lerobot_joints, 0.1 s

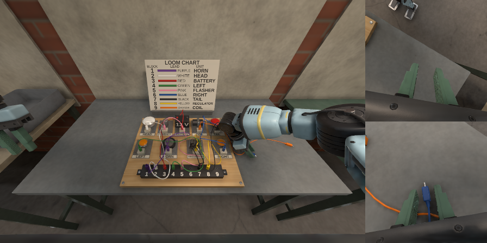R joints 112 26 -123 76 84 -100 -14, 499 -335 20, -28 -65 -71, -91 41 -1, 28. L joints 138 79 -106 100 107 -109 41, 385 472 233, -27 -9 -96, -30 95 -1, 28. Torso joints 430. Base. Head 0 45. Camera 183 0 542, 71 0 -70, 0 -100 0
{"right_j1.pos": 111.6, "right_j2.pos": 26.1, "right_j3.pos": -122.8, "right_j4.pos": 76.4, "right_j5.pos": 83.9, "right_j6.pos": -100.0, "right_j7.pos": -13.8, "right_grip.pos": 25, "left_j1.pos": 138.0, "left_j2.pos": 78.7, "left_j3.pos": -106.0, "left_j4.pos": 99.7, "left_j5.pos": 107.1, "left_j6.pos": -109.3, "left_j7.pos": 41.0, "left_grip.pos": 25, "t1.pos": 429.7, "forward.pos": 0.0, "left.pos": 0.0, "turn_left.pos": 0.0, "pan.pos": 0.0, "tilt.pos": 44.6}

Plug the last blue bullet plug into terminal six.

{"right_j1.pos": 111.0, "right_j2.pos": 25.8, "right_j3.pos": -122.8, "right_j4.pos": 75.9, "right_j5.pos": 83.7, "right_j6.pos": -99.6, "right_j7.pos": -13.9, "right_grip.pos": 25, "left_j1.pos": 138.0, "left_j2.pos": 78.6, "left_j3.pos": -105.9, "left_j4.pos": 99.8, "left_j5.pos": 107.1, "left_j6.pos": -109.3, "left_j7.pos": 41.1, "left_grip.pos": 25, "t1.pos": 429.7, "forward.pos": -0.1, "left.pos": 0.2, "turn_left.pos": 0.0, "pan.pos": 0.0, "tilt.pos": 44.6}
